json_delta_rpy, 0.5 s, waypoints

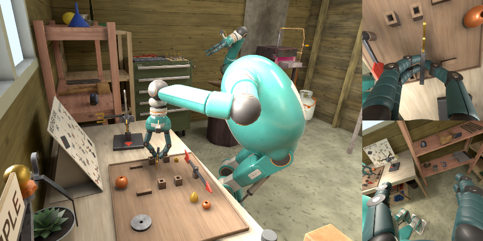R 285 -295 361, 70 51 -50, 48 -85 -21, 126, tips 0 -75 146, 12 74 147, -12 74 147. L 318 536 76, -2 12 -99, 95 32 2, 4, tips 0 11 145, 12 -10 146, -12 -9 147. Base. Camera 20 1261 525, 26 -89 -37, -96 -29 2

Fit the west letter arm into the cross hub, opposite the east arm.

{"right": {"position": {"x": 0.2, "y": 0.7, "z": 0.9}, "rotation": {"roll": 0.1, "pitch": 0.1, "yaw": -0.1}}, "left": {"position": {"x": 36.5, "y": -51.7, "z": 50.0}, "rotation": {"roll": -1.8, "pitch": -15.7, "yaw": 23.8}, "grip": 0.00, "thumb": {"thumb_x": 0.0, "thumb_y": -20.0, "thumb_z": -10.0}, "index": {"index_x": 0.0, "index_y": 15.0, "index_z": -6.9}, "middle": {"middle_x": 0.0, "middle_y": 16.3, "middle_z": -7.3}}, "base": {"forward": -0.1, "left": -0.2, "turn_left": 0.0}}
